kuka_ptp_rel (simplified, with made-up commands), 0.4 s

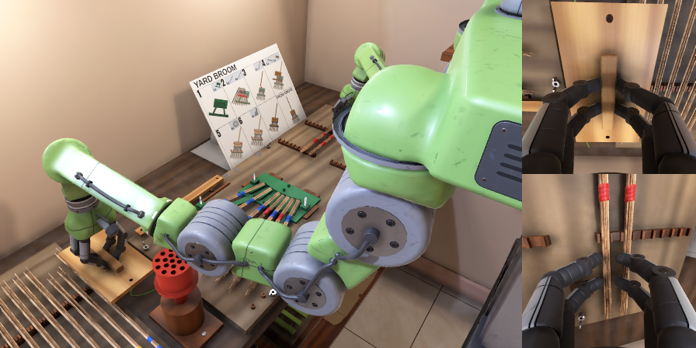R joints 43 19 59 21 44 -109 -8, 528 -563 51, 22 0 -97, 97 1 22, 15, tips 18 -16 147, 18 16 147, -18 15 147, -18 -15 146. L joints 14 25 49 35 126 141 22, 611 330 94, 0 0 -100, 0 100 0, 11, tips 19 13 146, 18 -15 146, -18 -15 146, -18 13 146. Torso joints 657. Base. Camera -34 554 748, 52 -61 -60, -77 -64 -2

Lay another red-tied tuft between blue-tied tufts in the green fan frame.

R: PTP_REL {A1 0.07, A2 -0.08, A3 -1.40, A4 0.25, A5 -0.79, A6 1.67, A7 -1.08}
R: GRIP(15.1)
L: GRIP(0.4)
L: SET_thumb({thumb_x -1.3, thumb_y -0.2, thumb_z 0.7})
L: SET_middle({middle_x 1.0, middle_y 0.9, middle_z -0.9})
L: SET_ring({ring_x 1.0, ring_y 0.0, ring_z -0.9})
